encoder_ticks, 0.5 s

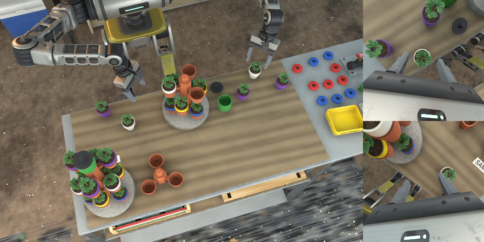R joints 113 38 -103 119 -81 69 29, 393 -71 179, 17 21 -96, 77 -64 0, 72. L joints 74 100 -78 107 -76 69 -41, 361 450 112, 25 -25 -94, -71 -70 0, 72. Torso joints 364. Base. Camera 1114 -66 1325, -43 10 -90, 27 96 -3
3333,2481,878,3401,1128,2835,2383,72,2891,3181,1157,3265,1188,2838,1587,72,364,0,0,2048

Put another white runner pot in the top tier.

3257,2603,797,3364,1014,2731,2300,72,2929,3180,1124,3265,1182,2844,1589,72,364,0,0,2048
